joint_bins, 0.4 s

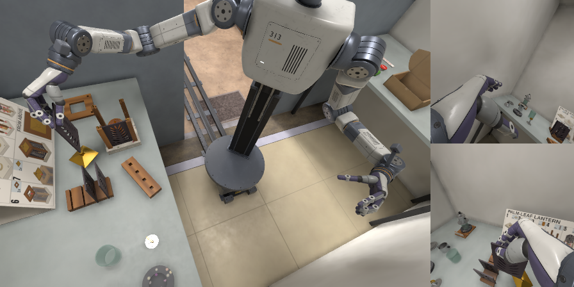R joints 22 56 8 97 53 -68 54, 608 -496 348, 45 43 -78, 75 -65 8, 0, tips 16 38 124, 21 53 126, 4 53 124, -13 50 122, -28 50 109. L joints -23 14 44 113 116 -62 -13, 384 360 256, 43 -88 -19, -85 -34 -40, 96, tips 15 12 123, 21 -106 124, 4 -106 125, -13 -107 122, -28 -104 102. Torso joints 787. Base. Camera 783 -21 855, -52 -10 -85, -38 92 12

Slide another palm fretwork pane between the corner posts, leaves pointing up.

53 124 217 161 154 114 106 0 128 128 128 128 128 128 128 128 128 128 128 128 128 128 128 128 128 128 128 128 128 128 255 128 128 128 128 128 128 128 128 128 128 128 128 128 128 128 128 128 128 128
